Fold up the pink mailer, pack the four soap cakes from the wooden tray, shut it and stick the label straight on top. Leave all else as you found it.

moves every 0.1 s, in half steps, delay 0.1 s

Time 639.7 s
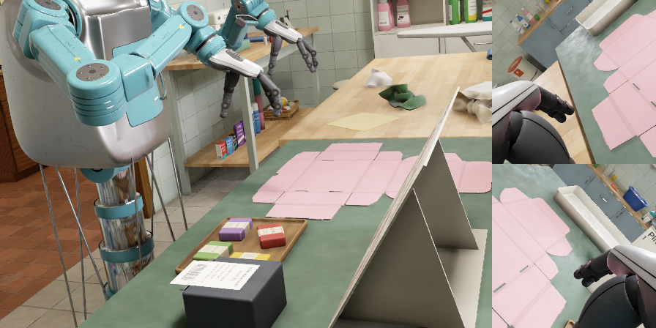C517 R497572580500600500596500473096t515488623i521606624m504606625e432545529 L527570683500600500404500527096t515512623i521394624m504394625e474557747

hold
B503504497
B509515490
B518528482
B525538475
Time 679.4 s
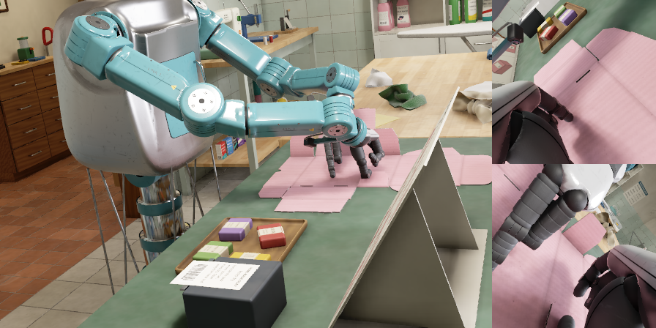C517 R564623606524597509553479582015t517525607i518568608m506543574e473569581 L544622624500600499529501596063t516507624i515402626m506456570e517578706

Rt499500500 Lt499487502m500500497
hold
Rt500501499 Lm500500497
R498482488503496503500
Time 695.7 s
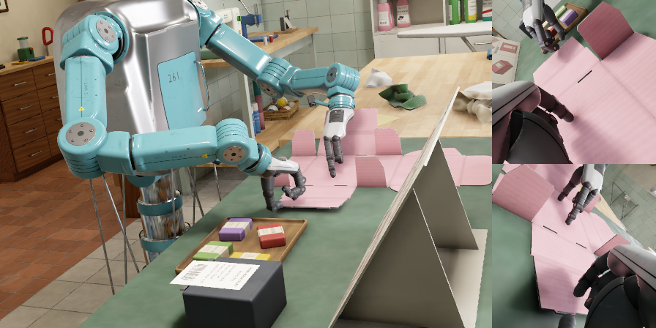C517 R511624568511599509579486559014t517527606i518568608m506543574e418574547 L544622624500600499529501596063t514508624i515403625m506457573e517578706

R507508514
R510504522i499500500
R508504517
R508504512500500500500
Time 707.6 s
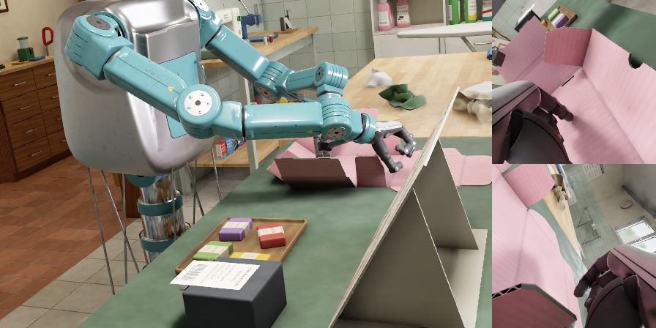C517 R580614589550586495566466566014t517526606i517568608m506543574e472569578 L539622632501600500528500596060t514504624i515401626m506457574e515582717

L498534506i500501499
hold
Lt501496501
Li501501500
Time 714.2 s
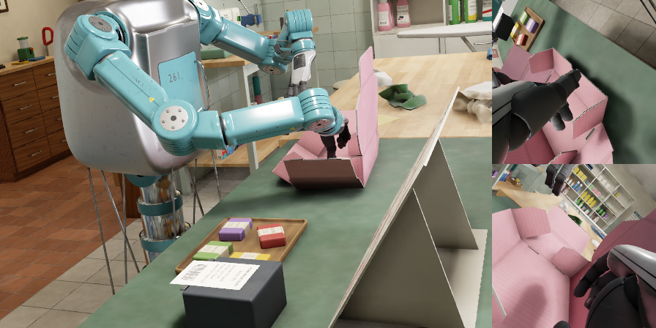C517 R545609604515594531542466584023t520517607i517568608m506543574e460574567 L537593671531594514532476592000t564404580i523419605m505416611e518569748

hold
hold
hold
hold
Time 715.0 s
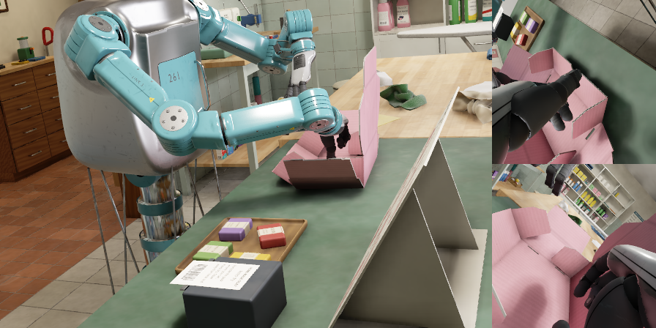C517 R545609604515594531542466584022t521518606i517568608m506543574e460574567 L537593671531594514532476592000t564404580i523419605m505416611e518569748

Rt499499500
Rt499497501
hold
hold
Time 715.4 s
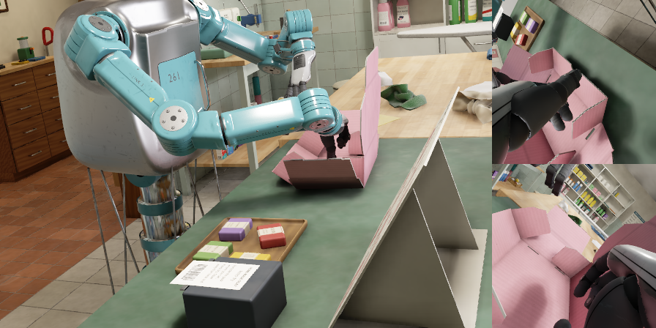C517 R545609604515594531542466584022t520519606i517568608m506543574e460574567 L537593671531594514532476592000t564404580i523419605m505416611e518569748

Rt498499499
hold
hold
Rt497499500
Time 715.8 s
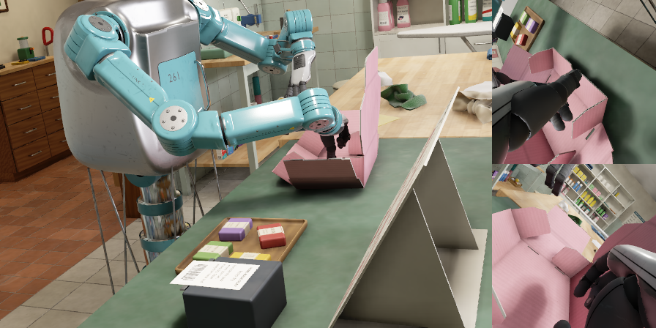C517 R545609604515594531542466584022t520518606i517568608m506543574e460574567 L537593671531594514532476592000t564404580i523419605m505416611e518569748

hold
Rt498497501
Rt499498500
Rt500498500
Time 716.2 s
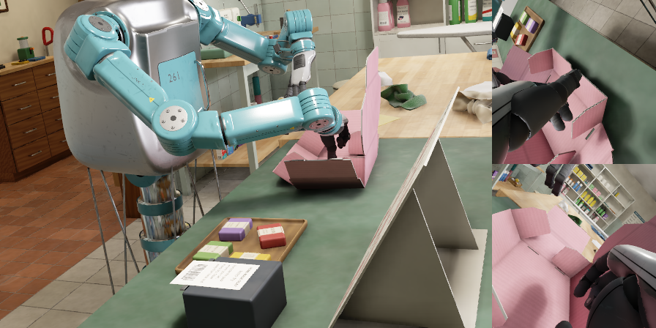C517 R545609604515594531542466584022t518518606i517568608m506543574e460574567 L537593671531594514532476592000t564404580i523419605m505416611e518569748

hold
Rt501499500
hold
hold
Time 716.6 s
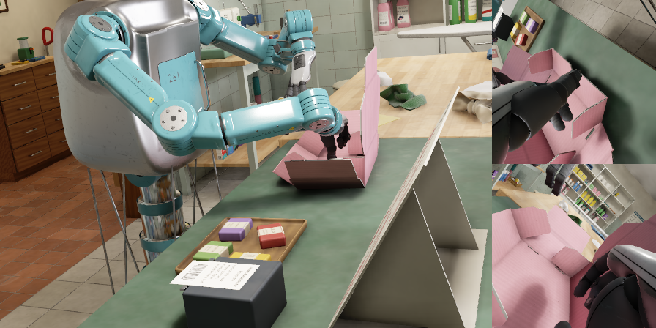C517 R545609604515594531542466584022t519518606i517568608m506543574e460574567 L537593671531594514532476592000t564404580i523419605m505416611e518569748

Rt501498500
hold
hold
hold
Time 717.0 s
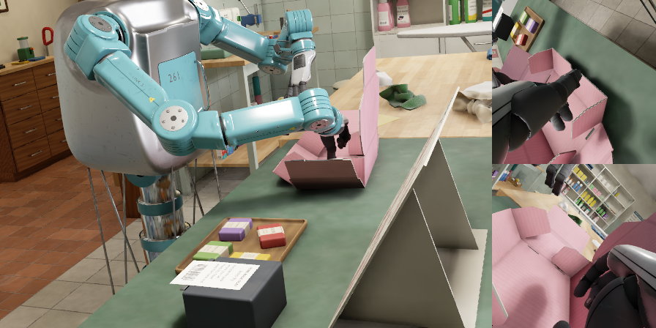C517 R545609604515594531542466584023t520517606i517568608m506543574e460574567 L537593671531594514532476592000t564404580i523419605m505416611e518569748

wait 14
Rt501499500
hold
hold
hold
hold
Rt499499500
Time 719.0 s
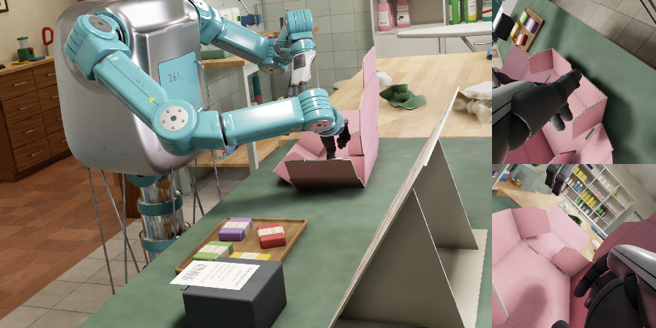C517 R545609604515594531542466584023t521517607i517568608m506543574e460574567 L537593671531594514532476592000t564404580i523419605m505416611e518569748

hold
hold
hold
hold
hold
hold
Rt499499500
hold
hold
hold
hold
Rt499499500
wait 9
Rt498499500
hold
hold
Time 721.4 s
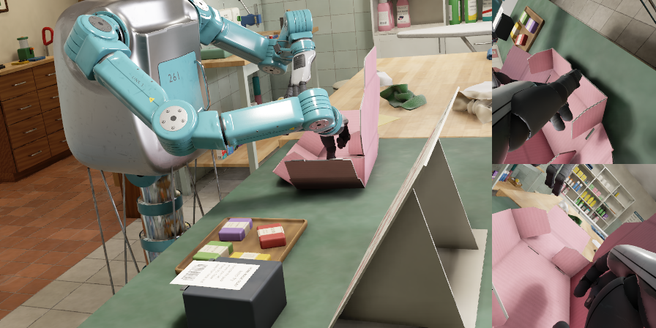C517 R545609604515594531542466584024t520517607i517568608m506543574e460574567 L537593671531594514532476592000t564404580i523419605m505416611e518569748

hold
hold
Rt500499500
hold
hold
hold
hold
hold
hold
hold
hold
hold
Rt500499500
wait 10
L497520492500496500500
L491538485500492500500
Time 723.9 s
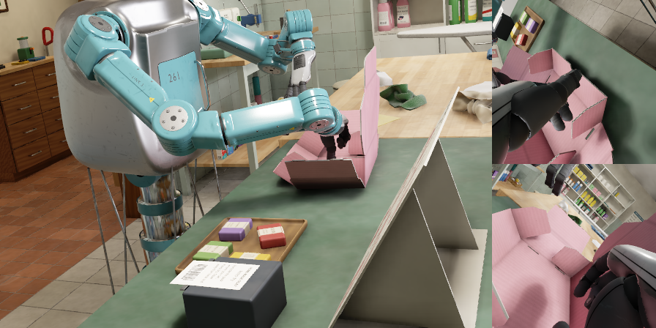C517 R545609604515594531542466584024t520517607i517568608m506543574e460574567 L538593671531594514532476592000t564404580i523419605m505416611e518569748

L487546484500492500500
L491544485500492500500
L508538486
L525528487
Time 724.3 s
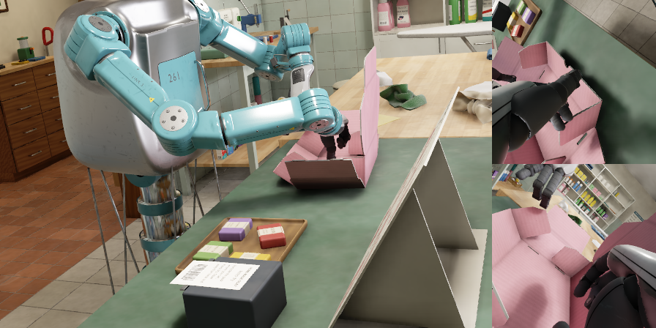C517 R545609604515594531542466584024t520517607i517568608m506543574e460574567 L536602667530594516526476593000t564404580i523419605m504417611e515573746

L533516488
R501504498500500500500 L537510490m501496502
L543508490
L547510488m501495503
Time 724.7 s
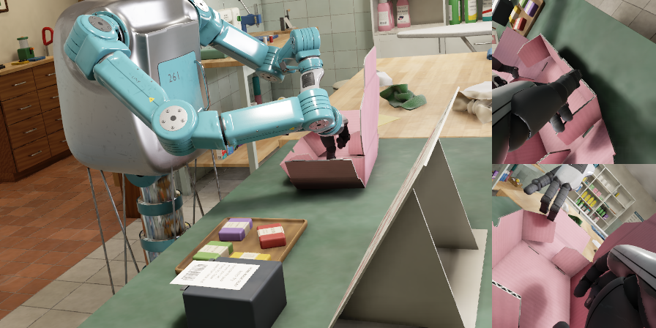C517 R544609604515594531542466584024t520517607i517568608m506543574e460574567 L543604665530594515526477594000t564404580i523419605m505419609e516574744

R503504499t501499500 L550512485m500495503
L550514485
L548522484
L545526487
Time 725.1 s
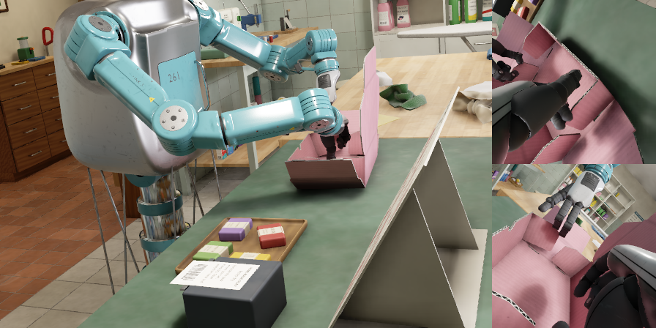C517 R545609604515594531542466584024t521517607i517568608m506543574e460574567 L553607662529594516526476593000t564404580i523420604m505414612e519573738

L533526490i500499501m500502499
Rt499499500 L522522494
L513522499m499502499
Rt498501500 L508524501i500499502
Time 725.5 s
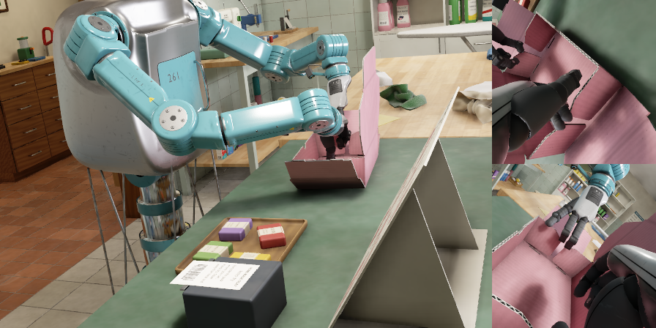C517 R544610604515594531542466584024t521516607i517568608m506543574e460574567 L558610659530594515527477594000t564404580i523420604m506418610e520573734

Rt498502500 Li501498502m499497502
Lm499495504
Rt500501500
Rt500501500 Lm499493505
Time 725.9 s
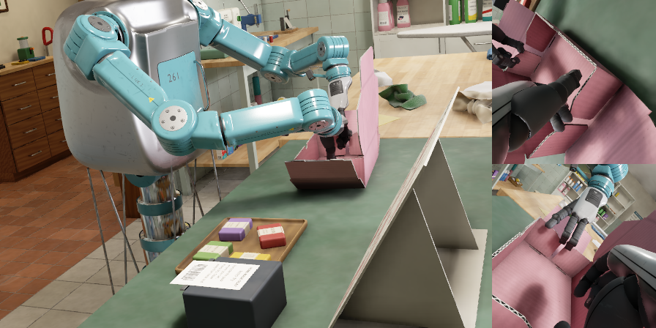C517 R544610604515594531542466584023t519518607i517568608m506543574e460574567 L558611659530594513527478594000t564404580i522421605m505420608e520573734

Rt498503500 Li502497502m499493505
Rt498507500 Lm498492505
Rt498507500 Lm498492505
Rt499506499 Lm498492505
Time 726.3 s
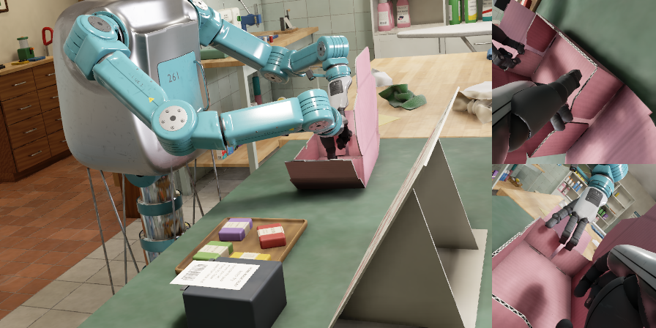C517 R544610604515594531542466584018t518522607i517568608m506543574e460574567 L558610659530594513527479594000t564404580i523420605m505417610e520573734

hold
hold
Li502497501m498495504
R502484496
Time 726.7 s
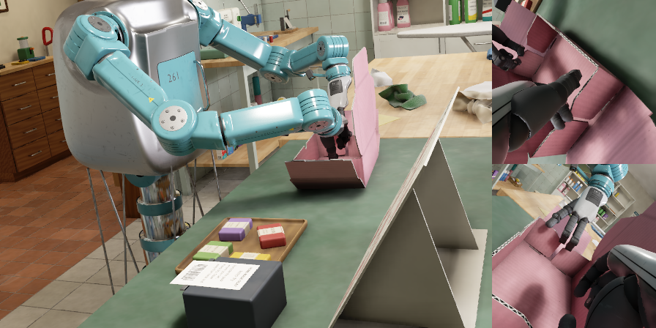C517 R544610604515594531542466584014t517526606i517568608m506543574e460574567 L558610659530595513527479594000t564404580i523420605m505415611e520573735

R498448490497498501500 Lm498496504
R488426473495498502500
R474432449489496504500
R464446432486494507500 Li502499501m498497503
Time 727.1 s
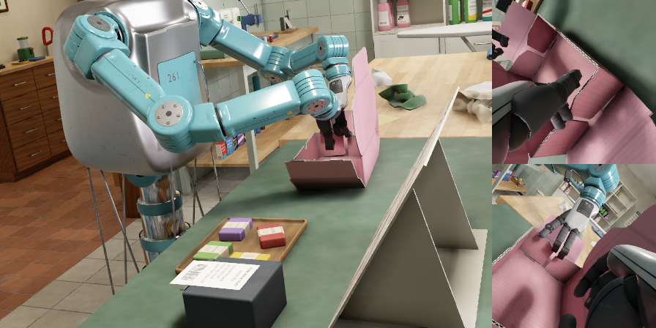C517 R542599600514595528541469586014t517527606i517568608m506543574e459571563 L558610659530595512527479594000t564404580i523419605m505415612e520573735

R460450426485494509500
R470460439488494508500
R486480468 Lm498497503
Li502499501
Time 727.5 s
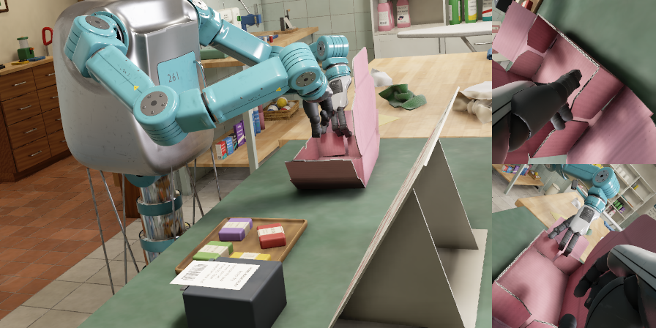C517 R534589586509598519539479590014t517527606i517568608m506543574e456564555 L558610659530595512527479594000t564404580i523419605m505415612e520573735

hold
Lm498497502
hold
Lm498497502
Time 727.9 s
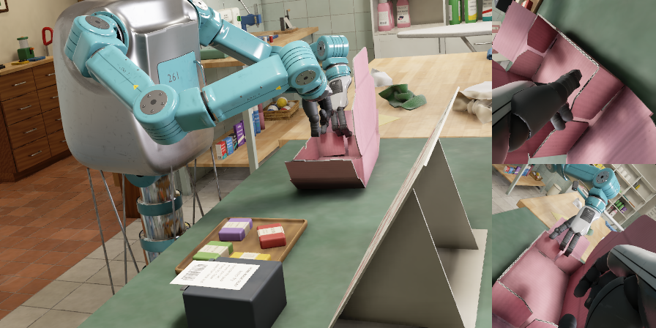C517 R534589586509598519539479590014t517527606i517568608m506543574e456563554 L558610659530595512527479594000t564404580i523420605m505416611e520573735

hold
R504502502 Lm499497503
Li501498501
hold
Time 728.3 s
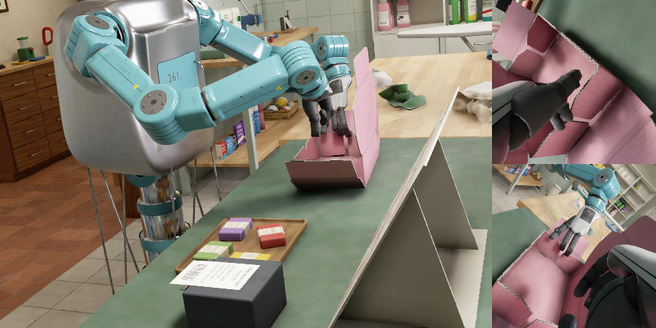C517 R534589586509598519539479590014t517527606i517568608m506543574e456563554 L558610659530595512527479594000t564404580i523420605m505416611e520573735

hold
hold
Rt500499502i500501502m500500501
Rt501495508i499507510m500501508
Rt502482517i500521517m499509530
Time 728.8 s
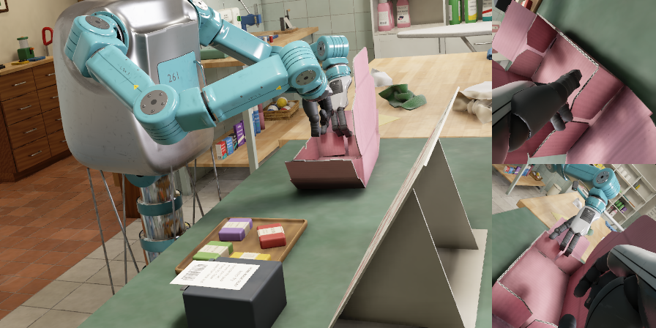C517 R534589586509598519539479590015t517526607i517569609m506543575e456563554 L558610659530595513527479594000t564404580i523420605m505417611e520573735

Rt500473517i501532514m498536547
Rt499469509i504528506m498558541
Rt497478501i503513500m499553521
Ri503505499 Lm499496503
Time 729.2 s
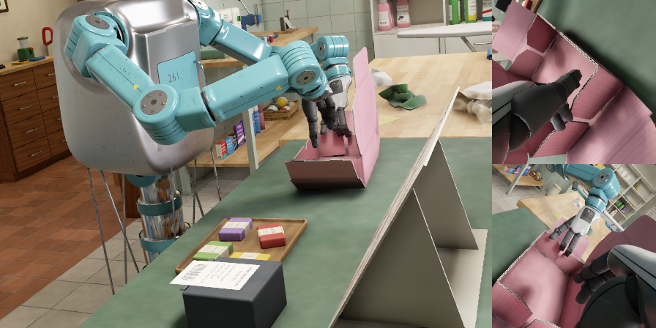C517 R534589586509598519539479590083t518496625i519603625m504585625e456563554 L558610659530595513527479594000t564404580i523420605m505417611e520573735

Rt498495498m500512499 Li501497502
Lm498495503
hold
Rt500499500
